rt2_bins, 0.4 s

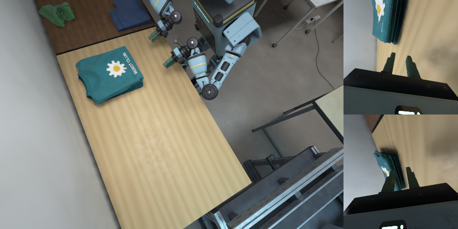R 425 -117 104, 83 -2 -56, -56 1 -83, 30. L 430 109 102, 83 0 -55, -55 0 -83, 30. Base. Camera 802 650 1005, -25 -24 -94, -88 47 12

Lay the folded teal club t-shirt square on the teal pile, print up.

0 128 128 128 128 128 128 185 128 128 128 128 128 128 185 82 128 128
